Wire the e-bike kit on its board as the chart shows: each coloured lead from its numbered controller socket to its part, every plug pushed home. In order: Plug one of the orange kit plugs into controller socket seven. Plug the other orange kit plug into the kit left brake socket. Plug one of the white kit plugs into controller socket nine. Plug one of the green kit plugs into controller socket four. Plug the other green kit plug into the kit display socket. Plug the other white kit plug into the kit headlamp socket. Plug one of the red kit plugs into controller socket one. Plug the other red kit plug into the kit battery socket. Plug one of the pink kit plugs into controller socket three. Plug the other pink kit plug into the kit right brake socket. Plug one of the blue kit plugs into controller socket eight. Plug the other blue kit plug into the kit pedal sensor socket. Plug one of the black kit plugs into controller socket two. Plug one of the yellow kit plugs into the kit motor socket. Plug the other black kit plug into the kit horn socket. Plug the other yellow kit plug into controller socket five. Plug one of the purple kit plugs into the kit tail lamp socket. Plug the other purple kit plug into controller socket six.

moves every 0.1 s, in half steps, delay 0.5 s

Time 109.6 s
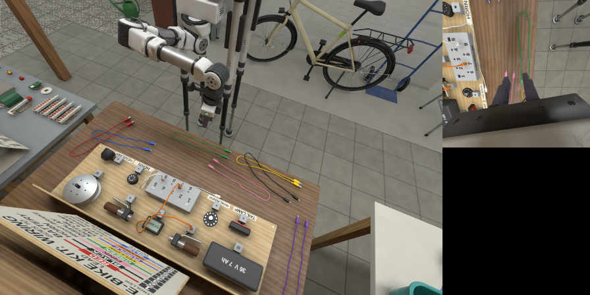C556 R501659389499600500523501597027e422604438

R519576516480508440500
R515574516482508445500
R513570513482506451500
R512564511489504467500
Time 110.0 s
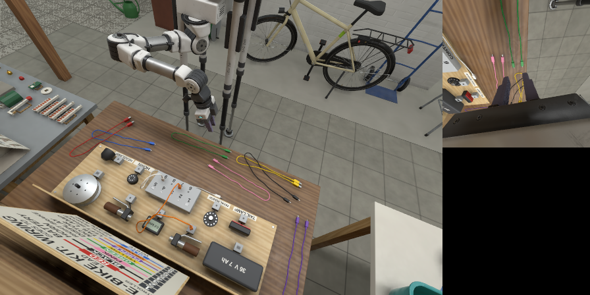C556 R507673393539592489528500596027e405628450

R508556508494502482500
R503534503
R502514500
R500502500
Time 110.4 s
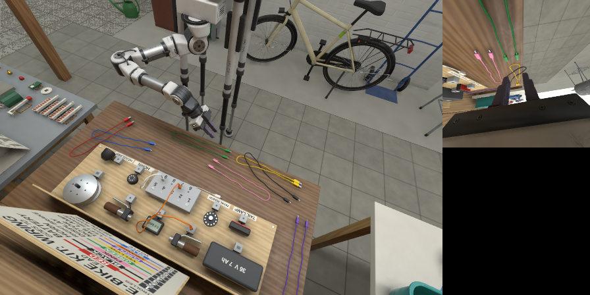C556 R510688396570567475534500594027e399659470

hold
hold
hold
hold
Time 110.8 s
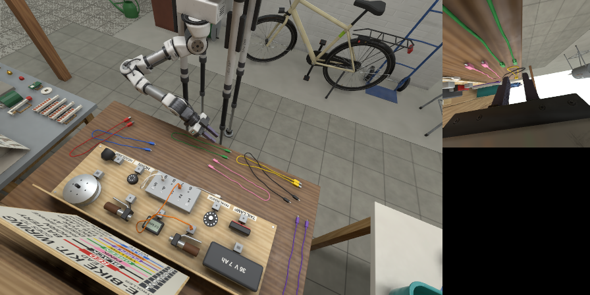C556 R511697397577557471535500594027e400668476

R498500498
hold
R498500500
hold
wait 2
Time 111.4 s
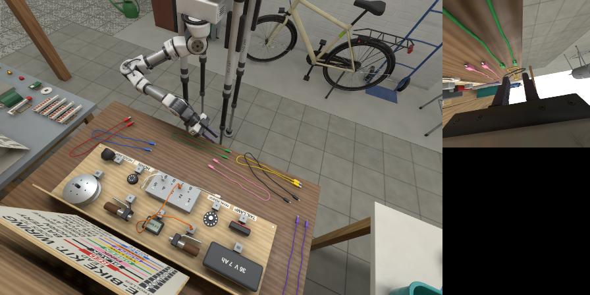C556 R511697397577558471535500594027e400668476

R516504493
R536508485502500498500e518514465
R558518478e531520443
R569528474e539524437
R562544479500498500500
R544552485
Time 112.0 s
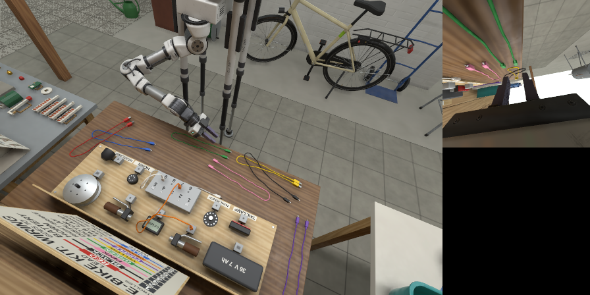C556 R512697396577558471535500594027e400668475

R523546491
R509532498
R500520500
R498516500
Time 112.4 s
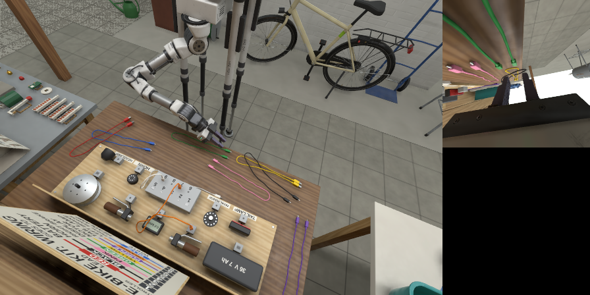C556 R524703392577557473534498594027e407672464

R500510500
R500504500
R500504500500500502473
hold
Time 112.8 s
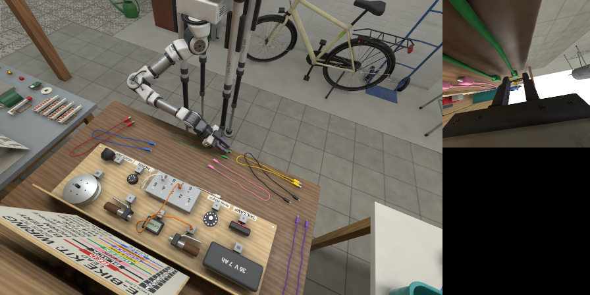C556 R527710391577557473534498594027e410676462

hold
hold
hold
hold
hold
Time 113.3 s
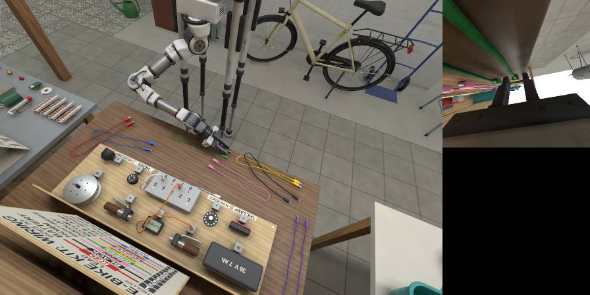C556 R527711391577557472534499594027e410676463

hold
hold
hold
R497478495
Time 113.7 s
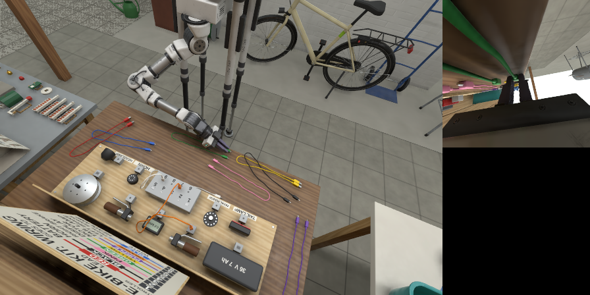C556 R527711391577557473534499594011e410676463

R492450492499498504500
R482416482503492515500
R473398474508486526500
R465390464510482537500
R462390461511480543500
R460390460510480547500
R458390460508478547500
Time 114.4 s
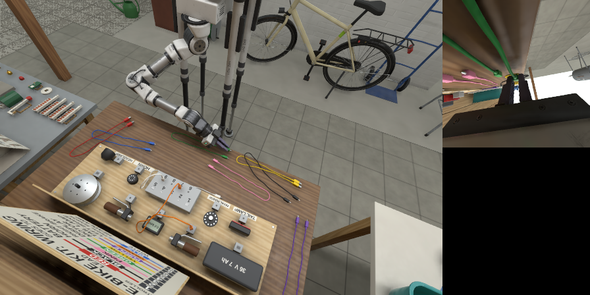C556 R525702389575561474532500595011e408670459

R451394454508478549500
R442400446506478548500
R428416435503478552500
R412438425501478551500
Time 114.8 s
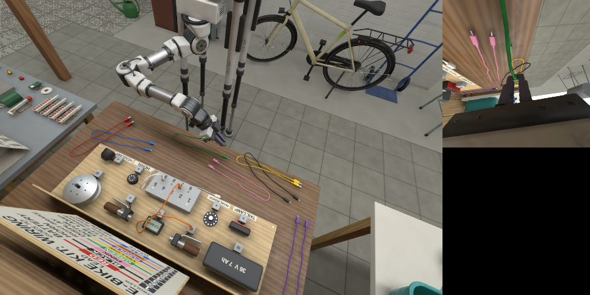C556 R518680382557581489520500598011e411642443

R400466414498478553500
R393488411496478554500
R389502408494476556500
R387506407492476556500
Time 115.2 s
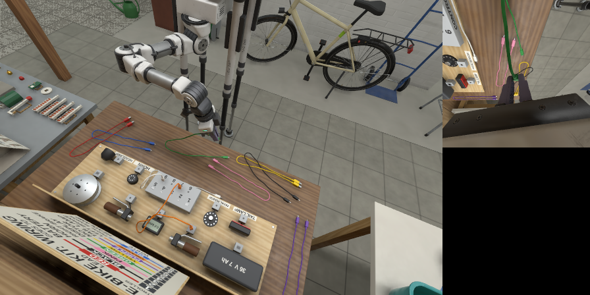C556 R507660372529596499504500600011e423618432

R385510407490476555500
R387516409488476555500
R396538415484478552500
R410564427485478548500
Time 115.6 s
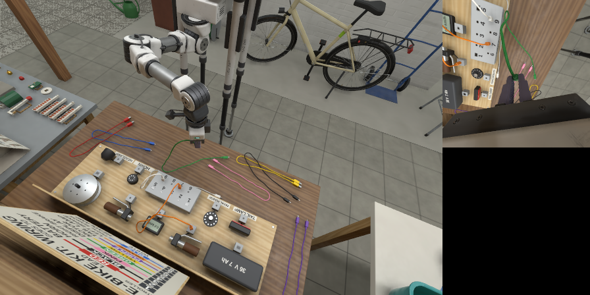C556 R487656355494600499487500599011e435608427

R436596449488484534500
R460618469491488521500
R479624485
R491616496
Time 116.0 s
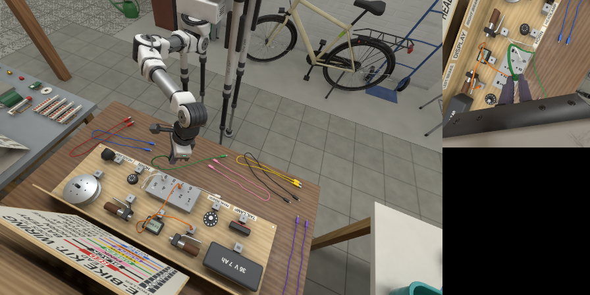C556 R466659338460591489472500596011e443606423

R498592500500500502500
R500568500
R500536500
hold
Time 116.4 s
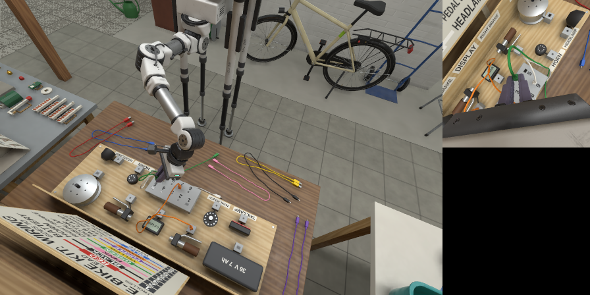C556 R457679330447582480464500593011e443616420

hold
hold
R502508500500500498500
R502512500
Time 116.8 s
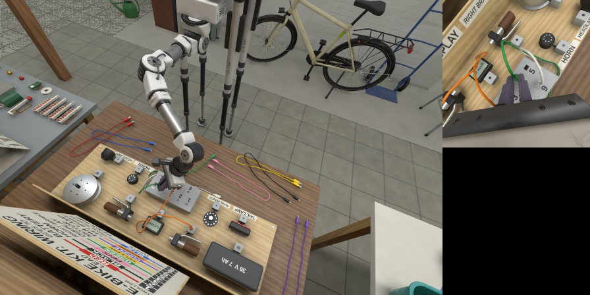C556 R457694330446582480464500593011e444623418

R500514500
R500512498
R500512500
R500512500
R500514500
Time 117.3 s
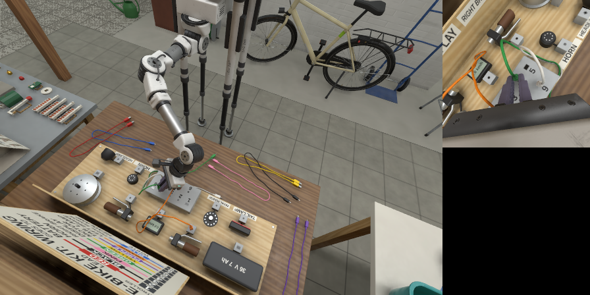C556 R457695330447582480464500593011e444624418

R500516500
hold
R498512500
hold
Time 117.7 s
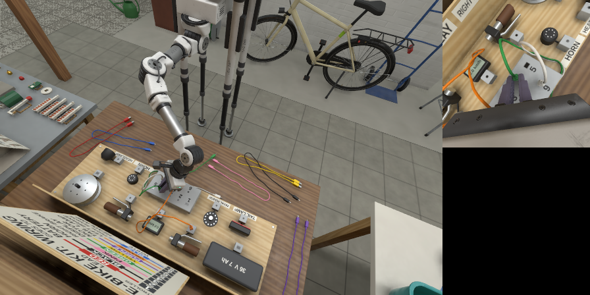C556 R457697330447582480464500593011e444625418

R498512500500502498500
hold
hold
R500514500
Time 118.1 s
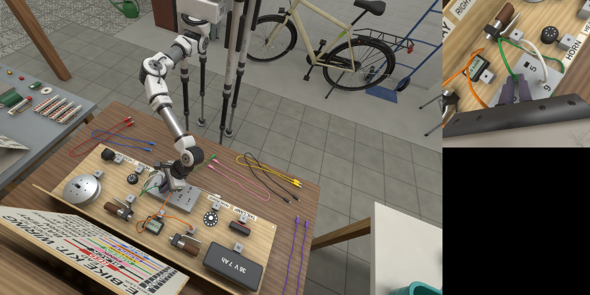C556 R457698330446582479464500593011e445625418

R500520500
R500526500
R498530500
R498526500
hold
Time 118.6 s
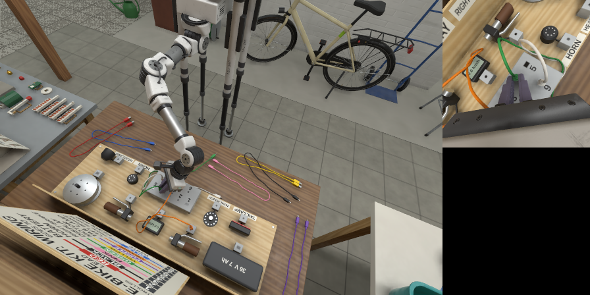C556 R457698330446582480465500594011e445626418

hold
R500512500
R500504500503498497510
R500502500502498498508
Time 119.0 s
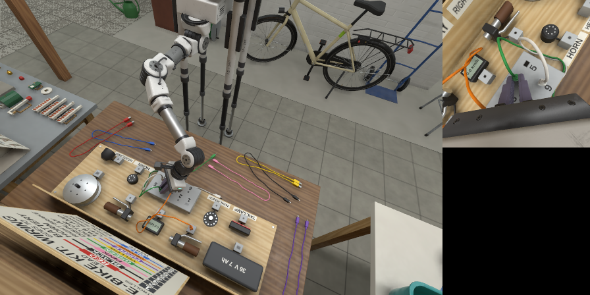C556 R457699330446581479465501594011e445626417

R500502500500500498500
hold
hold
hold
R502496500
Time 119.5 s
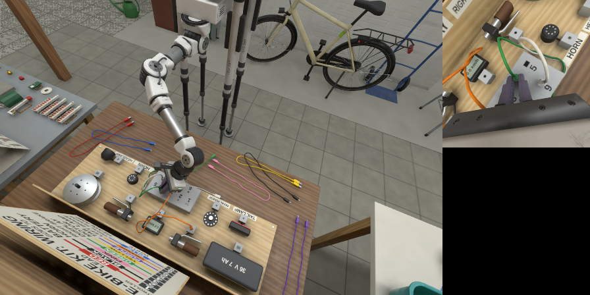C556 R457699330446582480465500594011e445626418

R513478505500500502500
R525452510
R534416512
R532390513503500495500
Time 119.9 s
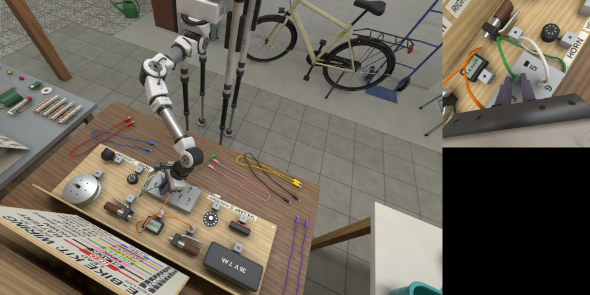C556 R457700330447582480465500594019e445626418

R512384521511494478500e468446526
R487396532519488459500
R456426550524484448500
R442456567526484446508
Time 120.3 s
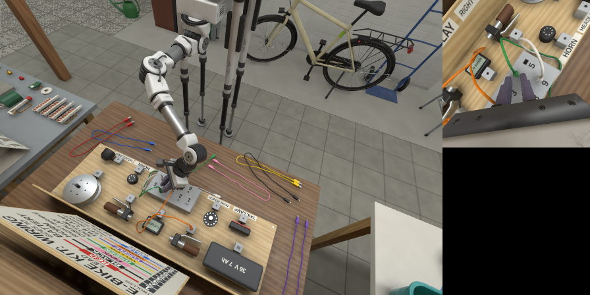C556 R461691332446582480465500594019e445621418

R451482583528484447500
R478492589528484447500
R527498580530484447500
R568498564532484450500
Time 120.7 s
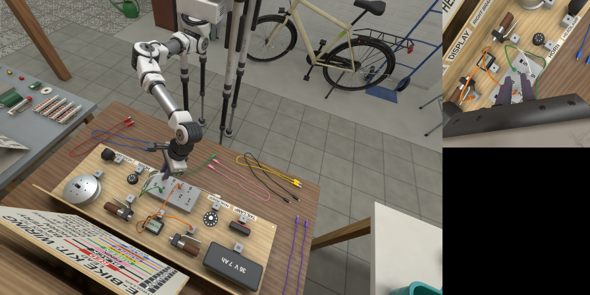C556 R460670338468594486458500591019e435612425

R596500548536484451500
R602498539538484451500
R605500536538484451500
R603502533537484453500
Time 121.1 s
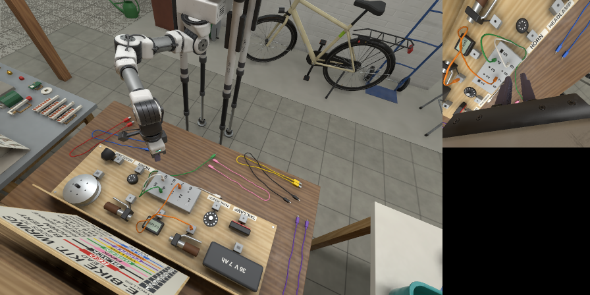C556 R456666354504600502448501586019e419615437

R600516530539484455500
R592532527538484457500
R575564523535486461500
R554592516529488470500
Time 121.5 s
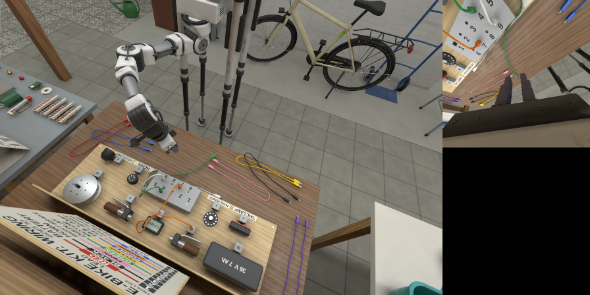C556 R475666363535590527439500579027e423625431

R530610511518492482500
R513608505
R502590502
R500566500
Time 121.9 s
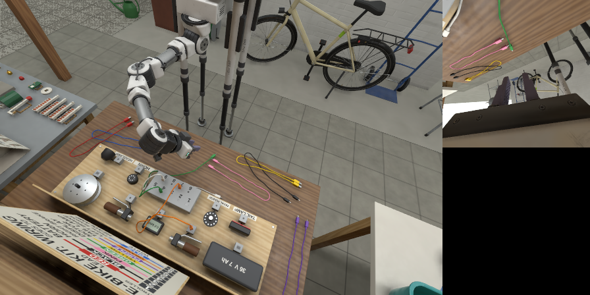C556 R493672368554566552430500571027e433639423

R500538500
hold
hold
hold
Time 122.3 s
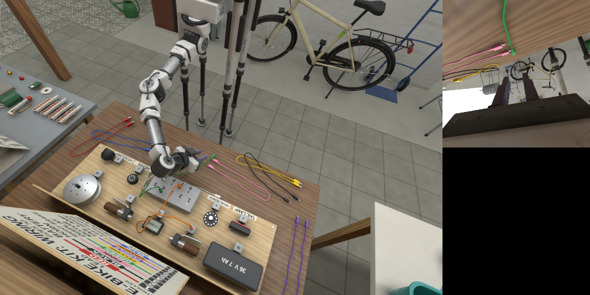C556 R497692370557557560428500569027e439652422

hold
R513508515500500500488
R528518533500498500500
R535540545
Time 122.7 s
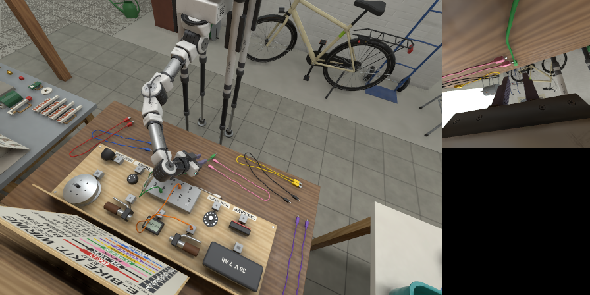C556 R497697370557557559428500569027e440654422

R532556540
R521556527
R508544512
R502526502
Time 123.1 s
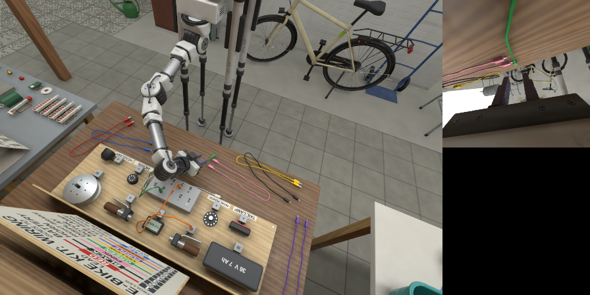C556 R500699373556557560427500569027e438656423

R500518500
R498510502
R495504503
R492502508
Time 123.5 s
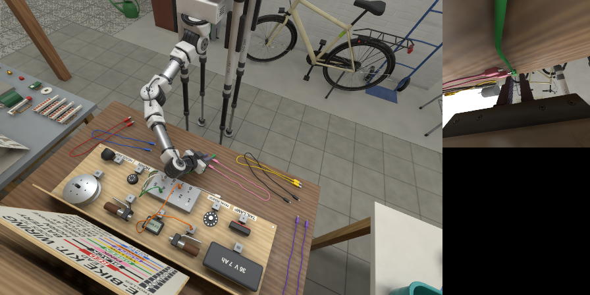C556 R504709378556557560427500569015e437662426

R490502510
R487502513
R485502513
R487502513
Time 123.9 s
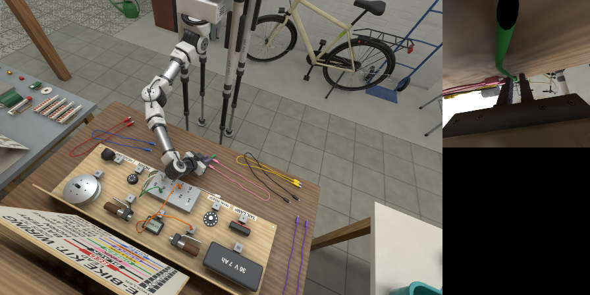C556 R504711379556557560427500569014e437663427

R490498510
R491486504e490486500
R493468494502500500512
R488452481
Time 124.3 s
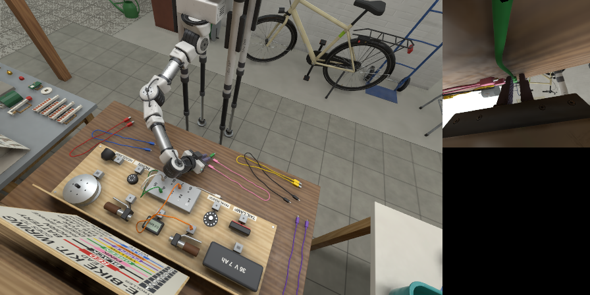C556 R502711381556557559427500569014e434664429

R480446469
R476456468
R481470475
R491486486
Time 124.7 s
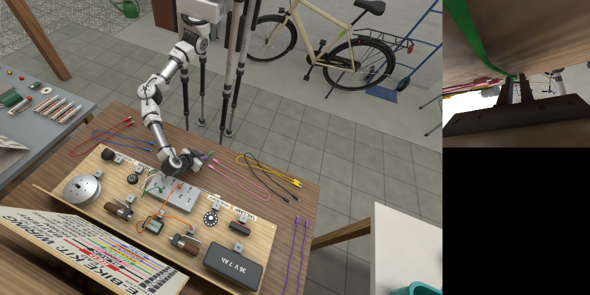C556 R499708381556557560427500569015e432662429

hold
hold
hold
hold
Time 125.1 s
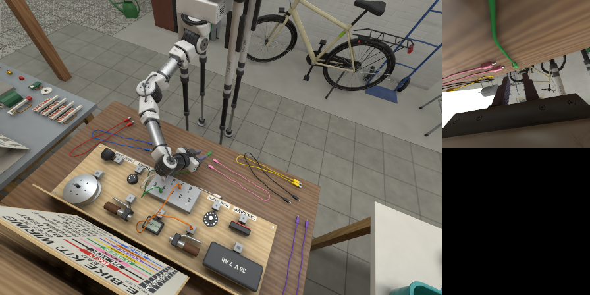C556 R496700376556557560427499569027e434657426

R516504518500496500500
R533512538500490500500
R544530551500488500500
R544546551500488500500
R531550536
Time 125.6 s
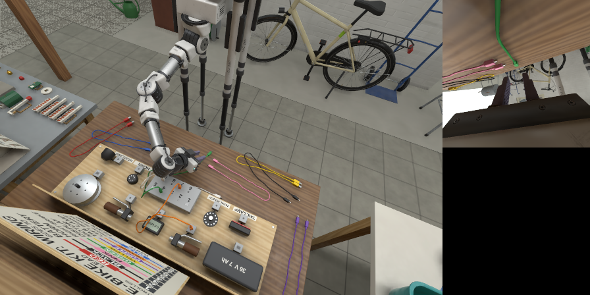C556 R495699375556557560427499569027e434656426

R515542516
R503528503
R500518500
R498510500
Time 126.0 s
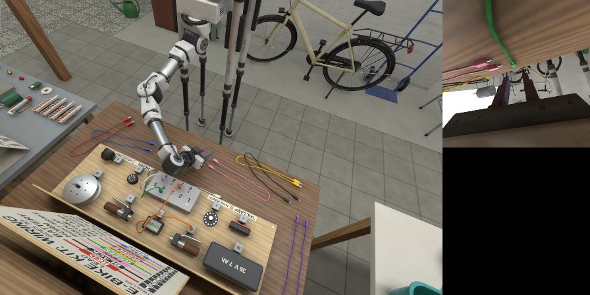C556 R503704384552557564423499563027e433661428

hold
R500502500500498500500
R500502500500498500473
hold
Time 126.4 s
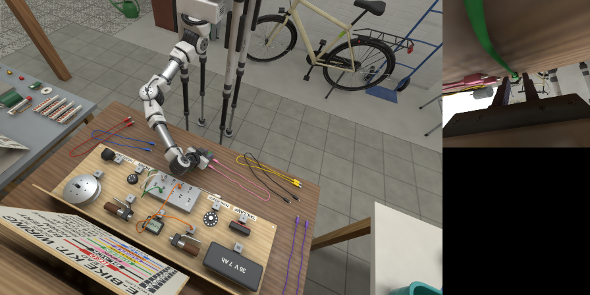C556 R505711386551557564422499562027e434664428

hold
hold
hold
hold
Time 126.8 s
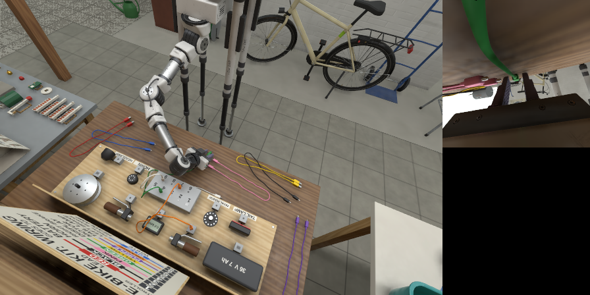C556 R505711386551557565421500562027e435664428

R500502500500500500500
hold
hold
hold
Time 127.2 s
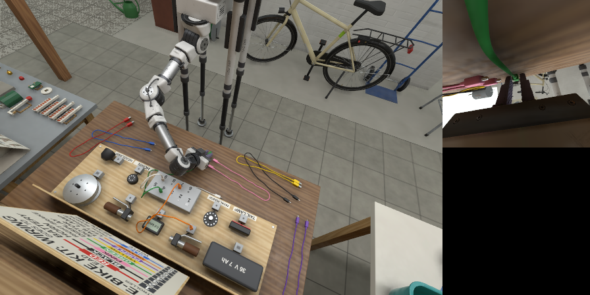C556 R504711386551557565421500562011e435664428

R499476496
R494446490495500503500
R485408476485500511500
R477388464473500521500
R472380453465500529500
R469380446460500532500e489380487
R467380444458500532500
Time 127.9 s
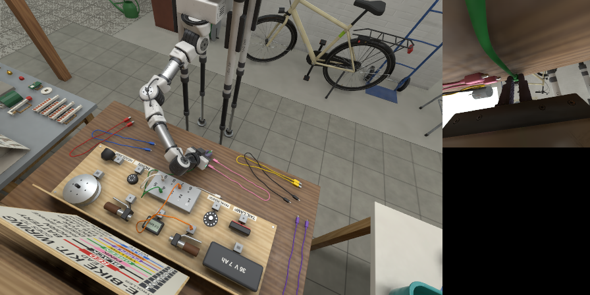C556 R504707385550558564421500562011e434662428

R466380441458500534500
R458390429455500535500
R449402415455500535500
R435430395455500535500
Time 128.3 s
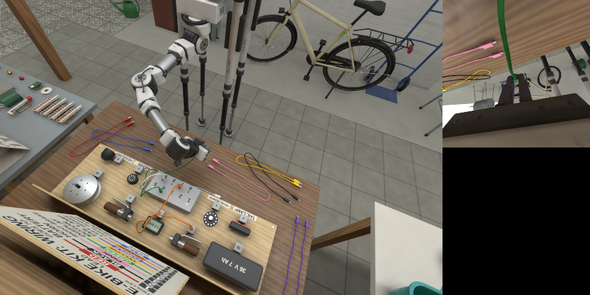C556 R499684376538578549421500562011e430642426

R426458381453500537500
R420484372452500539500
R420498370452500539500
R420508370452500539500
